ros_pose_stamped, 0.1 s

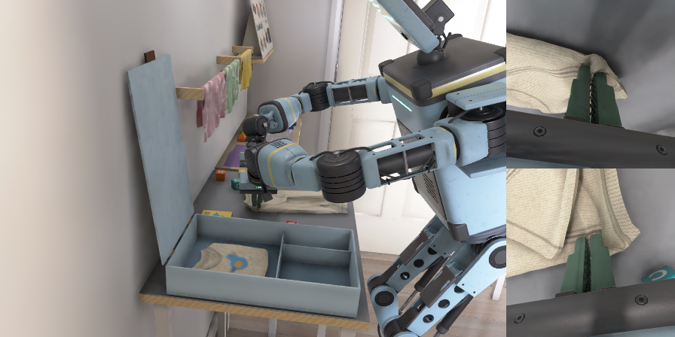R 547 -135 25, -4 42 -91, 100 5 -1, 3. L 546 -24 25, 2 -42 -91, 100 5 0, 4. Base. Camera 573 1206 648, -1 -92 -38, -100 0 4
right_pose: {position: {x: 0.5468, y: -0.1347, z: 0.0245}, orientation: {x: -0.673, y: -0.708, z: -0.144, w: 0.162}}
right_gripper: {position: 0.0034}
left_pose: {position: {x: 0.5462, y: -0.0237, z: 0.0254}, orientation: {x: 0.673, y: 0.708, z: -0.148, w: 0.153}}
left_gripper: {position: 0.0037}
base: {forward: 0.0000, left: 0.0000, turn_left: 0.000}

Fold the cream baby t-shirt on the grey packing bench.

right_pose: {position: {x: 0.5419, y: -0.1358, z: 0.0366}, orientation: {x: -0.671, y: -0.709, z: -0.145, w: 0.161}}
right_gripper: {position: 0.0049}
left_pose: {position: {x: 0.5409, y: -0.0235, z: 0.0375}, orientation: {x: 0.673, y: 0.708, z: -0.148, w: 0.153}}
left_gripper: {position: 0.0052}
base: {forward: 0.0000, left: 0.0002, turn_left: 0.000}
